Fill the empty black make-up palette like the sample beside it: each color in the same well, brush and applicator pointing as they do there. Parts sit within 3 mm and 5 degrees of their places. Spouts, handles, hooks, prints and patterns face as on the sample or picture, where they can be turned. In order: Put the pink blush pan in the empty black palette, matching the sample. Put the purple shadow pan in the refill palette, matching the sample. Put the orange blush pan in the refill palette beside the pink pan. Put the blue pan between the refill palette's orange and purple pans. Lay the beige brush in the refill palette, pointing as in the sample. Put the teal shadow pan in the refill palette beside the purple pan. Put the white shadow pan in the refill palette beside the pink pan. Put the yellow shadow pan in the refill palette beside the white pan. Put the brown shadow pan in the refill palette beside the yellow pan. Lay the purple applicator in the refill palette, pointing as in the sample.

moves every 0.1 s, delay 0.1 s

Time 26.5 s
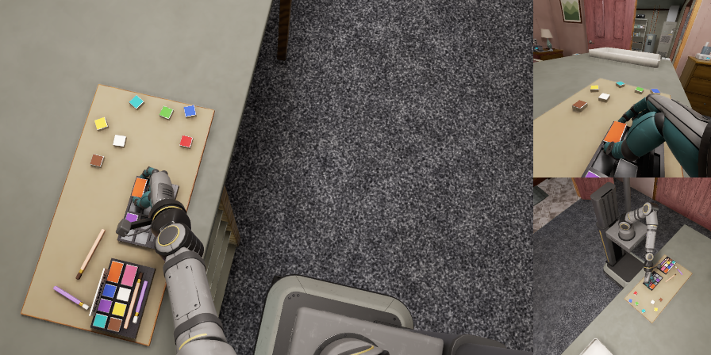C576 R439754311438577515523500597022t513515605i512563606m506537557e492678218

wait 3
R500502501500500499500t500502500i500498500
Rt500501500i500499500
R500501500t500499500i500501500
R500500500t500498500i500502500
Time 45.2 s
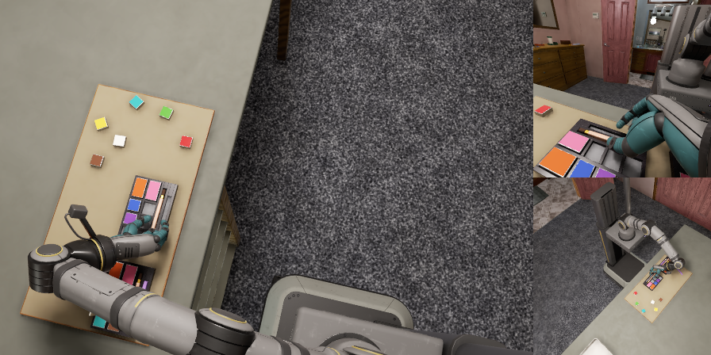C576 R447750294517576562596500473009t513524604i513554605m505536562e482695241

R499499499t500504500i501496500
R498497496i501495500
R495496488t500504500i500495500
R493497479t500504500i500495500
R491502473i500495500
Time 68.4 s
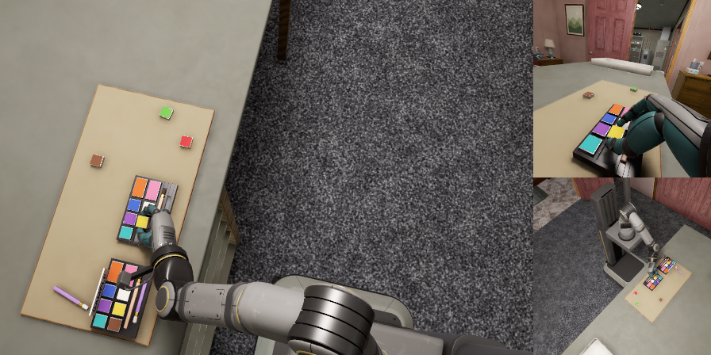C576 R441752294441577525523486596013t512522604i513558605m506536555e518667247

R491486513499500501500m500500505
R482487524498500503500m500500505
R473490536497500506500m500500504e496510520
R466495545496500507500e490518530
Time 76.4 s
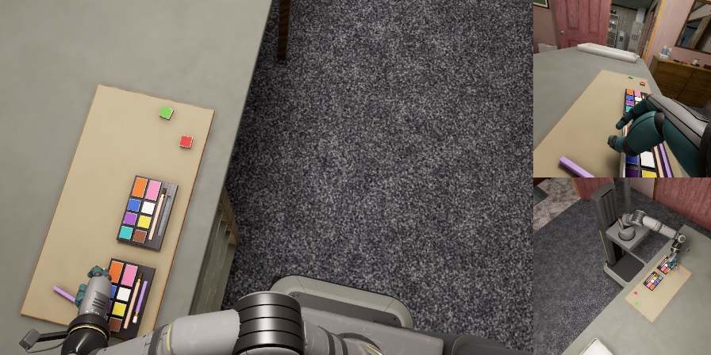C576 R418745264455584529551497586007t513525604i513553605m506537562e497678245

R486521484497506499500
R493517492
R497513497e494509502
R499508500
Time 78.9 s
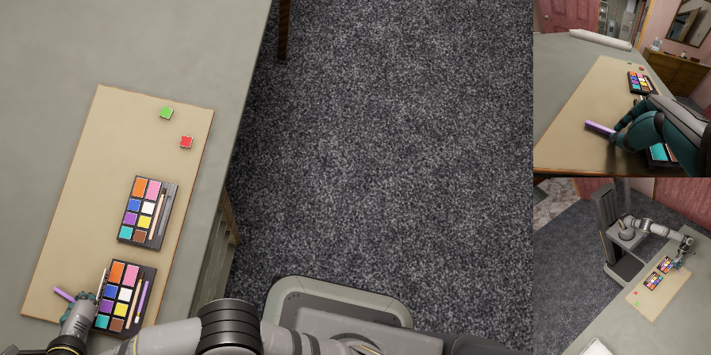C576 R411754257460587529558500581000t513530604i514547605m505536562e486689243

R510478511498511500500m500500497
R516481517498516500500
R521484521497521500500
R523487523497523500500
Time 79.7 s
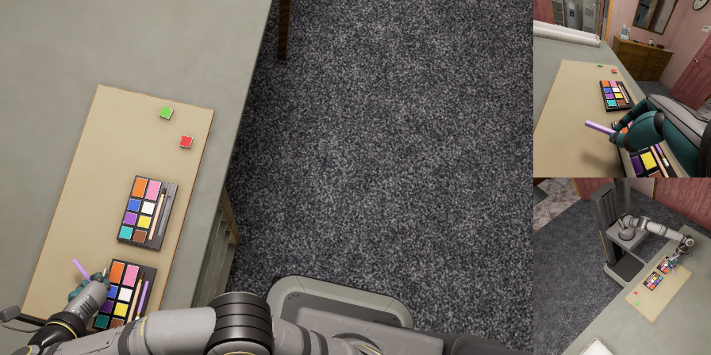C576 R422743267471588537583504556000t513531604i514547605m505536558e490686246

R525497525497525501500
R525500525496525501500
R525502525496525501500
R525504525497525502500
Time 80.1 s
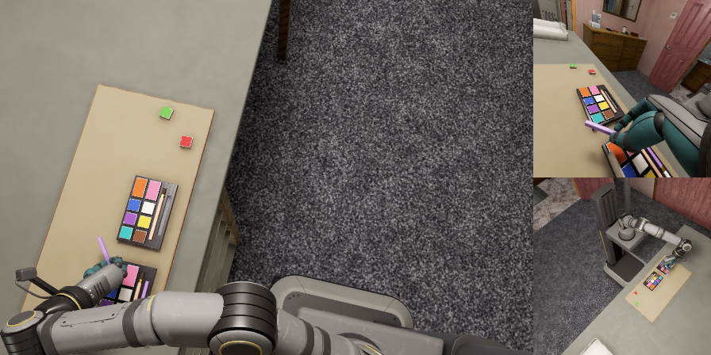C576 R430741275480589541595506532000t513531604i514547605m505536558e491686249

R525505526497525502500
R525507526498525502500
R525509526498525502500
R525512525498525502500
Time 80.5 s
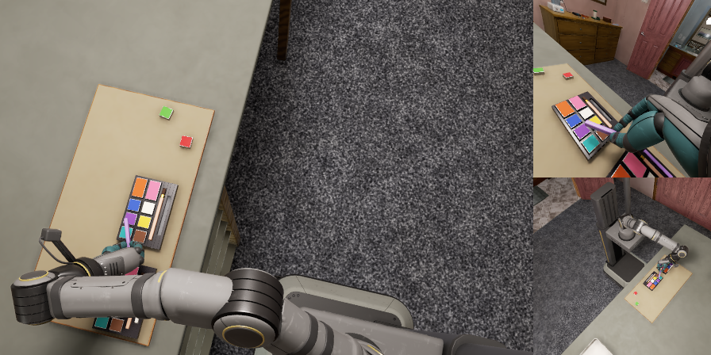C576 R438742283489590542599509505000t513531604i514547605m505536558e493687254

R525513525498524502500
R522515522498522502500
R518515519498518502500
R513514513499513501500
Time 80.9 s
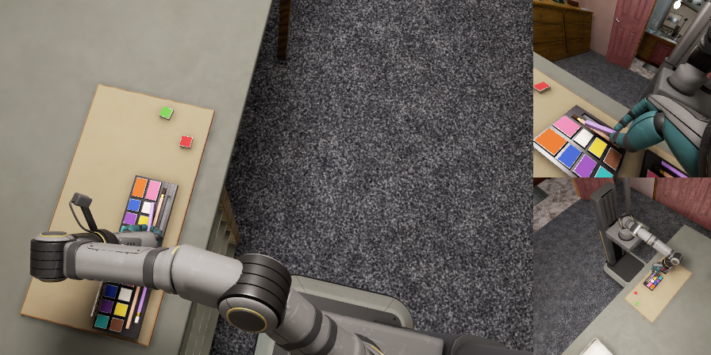C576 R446746291498591541597512478000t513531604i514547605m505536558e495689259

R508511508
R504507504
R501504501500501501500
hold
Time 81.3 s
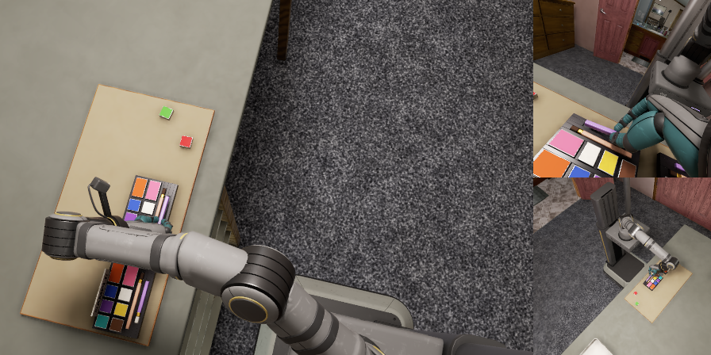C576 R449750294502591541594512467000t513531604i514547605m505536558e496690261

hold
R500501500500500500500
hold
Rt501504499m500501499
R501502500505500499500
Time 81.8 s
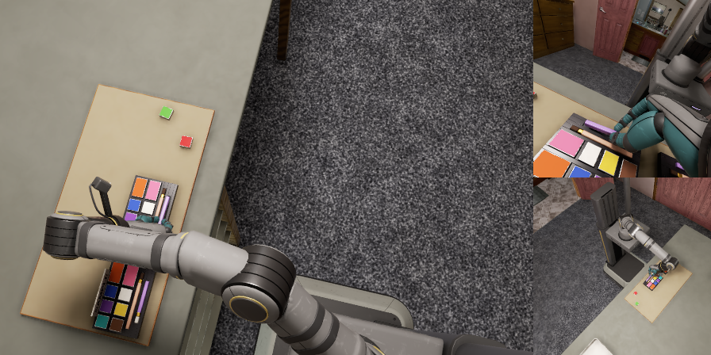C576 R449750294502591541594513467000t513531604i514547605m505536558e497690261

R501504500509500498500
R501506500509500498500
R501507500
R501507500
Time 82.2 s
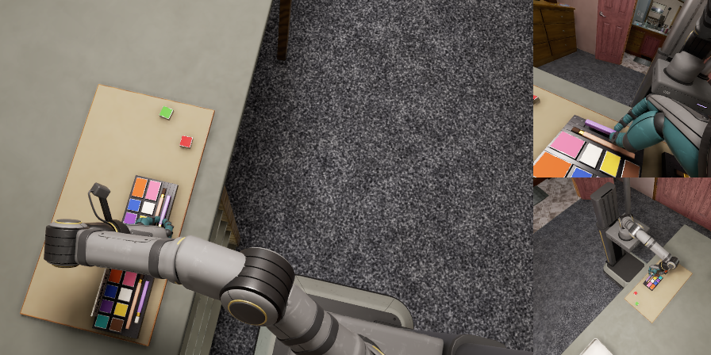C576 R450751294503588547594514468000t513531604i514547605m505537557e496690260

R501507500
R500506501
R500506502
hold
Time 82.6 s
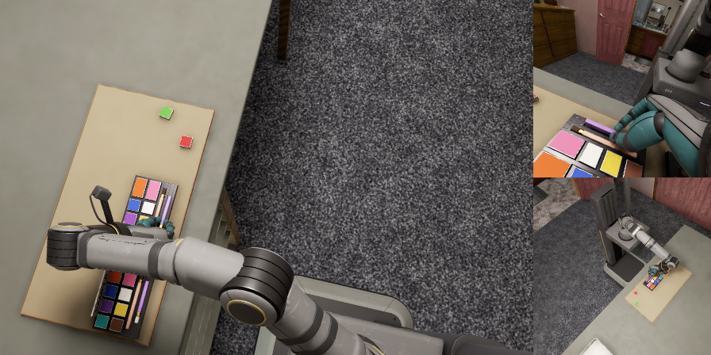C576 R450753294503587548594514468000t513531604i514547605m505537557e496690261

hold
R500502501
hold
hold
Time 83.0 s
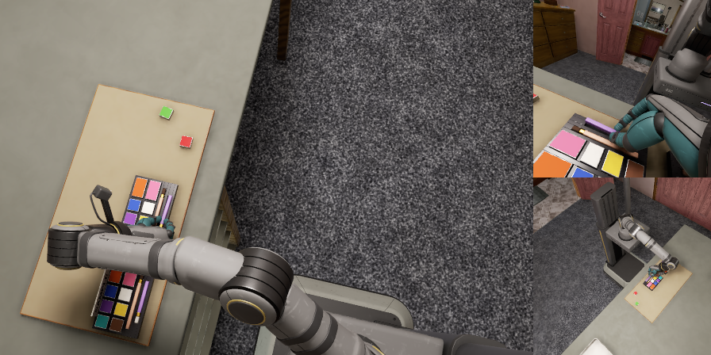C576 R450753295503587548594514468000t513531604i514547605m505537557e496690261

hold
R501499500499500505500
R501497500498499509500t501505499i501496499
R502495499497498513500m500500499
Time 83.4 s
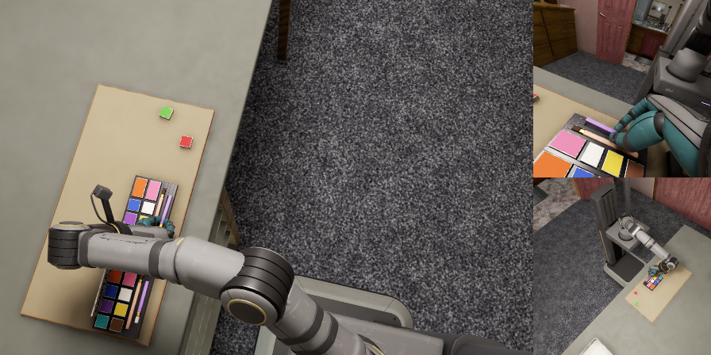C576 R450753295502588548594516468000t513531604i514547605m505537557e496690261

R502494499497497514500t501504499i501497499
R502498499i500497499
R501502500
R500506500t499501500i500498500m500500501
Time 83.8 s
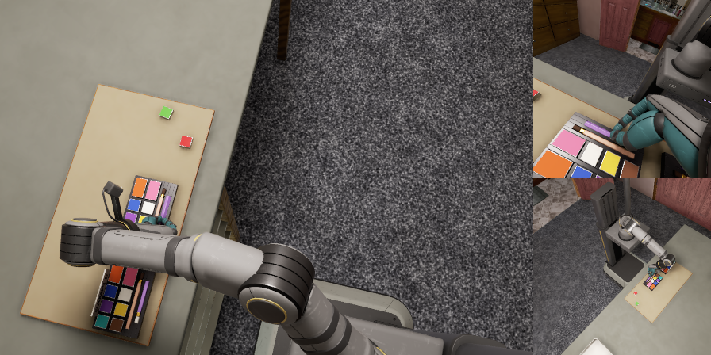C576 R450751294489588546592527470000t514534604i514545604m505537556e502684261

R499506500t499499501i500501501m500499506
R500505500t499502501i500498501
Ri500497500
Ri500497500
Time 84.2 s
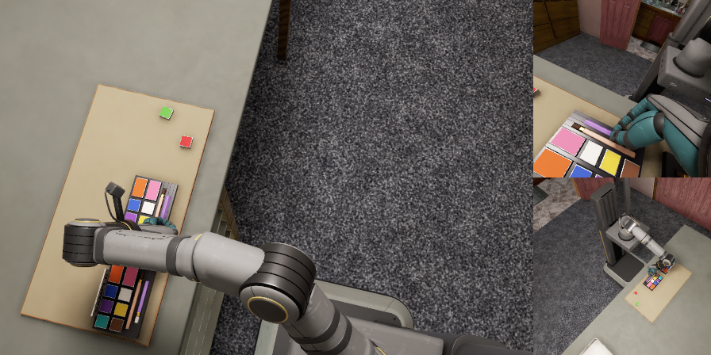C576 R450752294488588545591528470000t513534605i514545606m505536561e503683261

R500501500t500504498i501495498
Rt500502499i501498499
R499501501499500500500t500495500i500505500
Rt500490501i499512501
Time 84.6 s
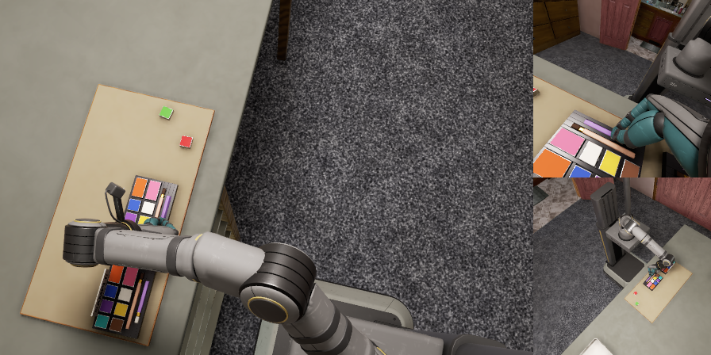C576 R450752294488588545591528470000t513534604i515541605m505536562e503683261

Rt500490500i498515501
Rt500493500
Ri499507499
R500496500i500501499
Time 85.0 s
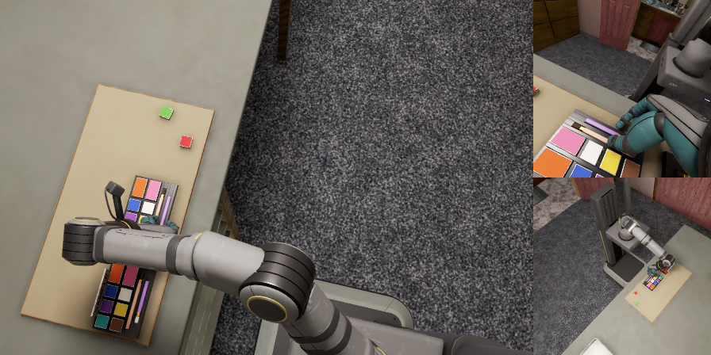C576 R450752294488589545591527470008t513525605i513555606m505536562e503684261

R501490500501500500500
R501488500
hold
R500496500
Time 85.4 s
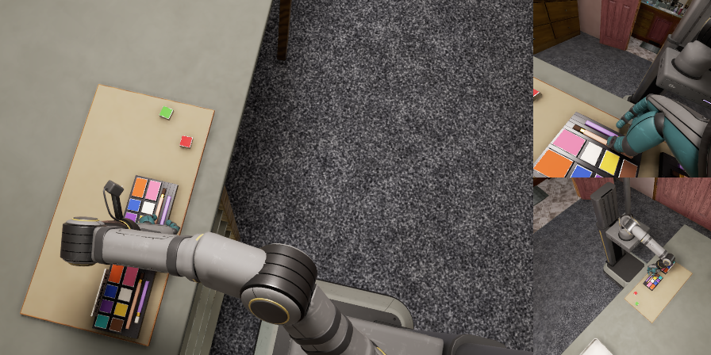C576 R450749294488588545591528470008t513524605i513555605m505536562e503683261

hold
hold
hold
R500498500t500498500i500501500
R500493500t500494500i500506500
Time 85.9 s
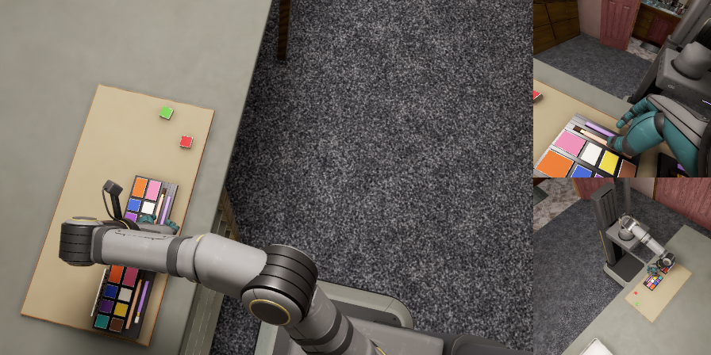C576 R450749294488588545591528470008t513524605i513555605m505536562e503682261

R502485499500500499500
R504476496499500497500
R510468492497500492500
R515461487496500488500
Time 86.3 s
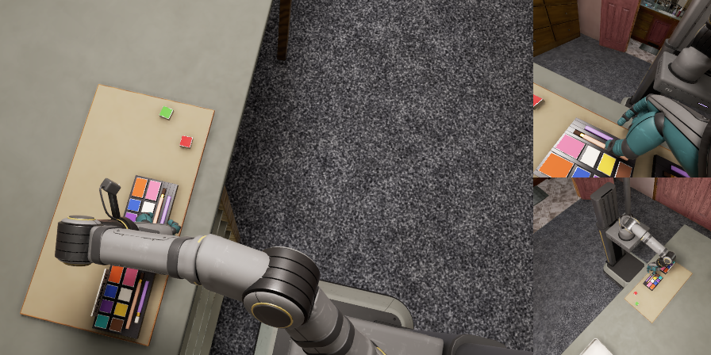C576 R451743294489589545592526470017t513519605i513560605m505536562e504681260

R520458483495500484500
R522459481494500482500e496489481
R519466483495500484500e492487471
R514474487496500488500e490487465
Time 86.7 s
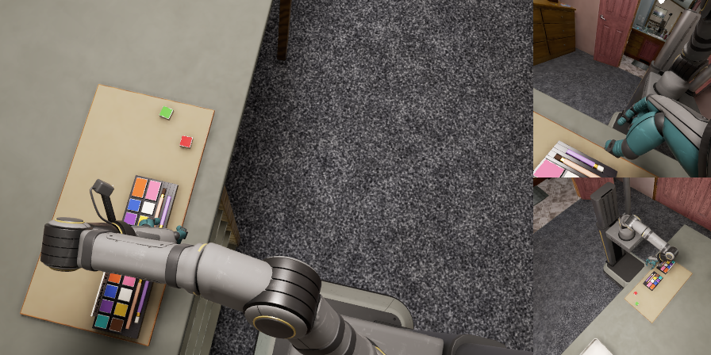C576 R457731288504592540595509469017t513519605i513561605m505536562e504679256

R508484492498500493500e492491472
hold
hold
hold
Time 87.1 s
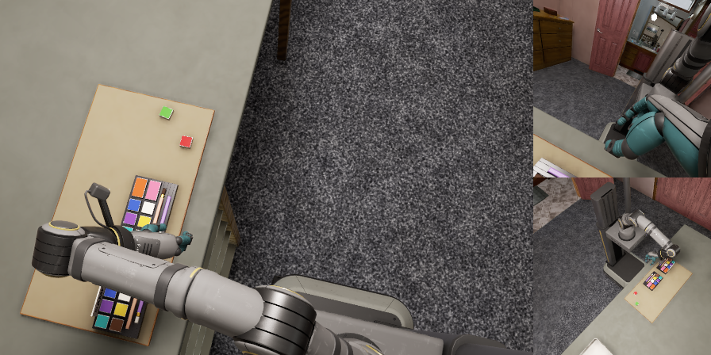C576 R460725286512592538595500469017t513519605i513561605m505536562e502675247

hold
hold
hold
hold
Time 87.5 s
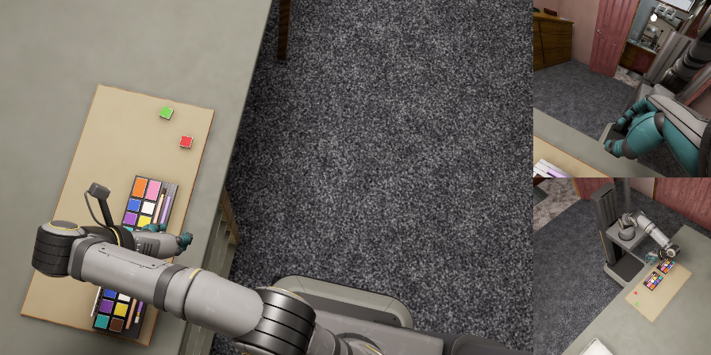C576 R460725285512592538595500469017t513519605i513561605m505536562e501675247

hold
hold
hold
hold
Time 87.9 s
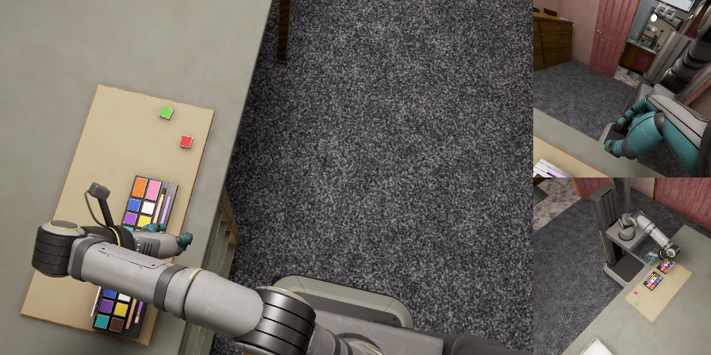C576 R460725286512592538595500469017t513519605i513561605m505536562e501675247

done
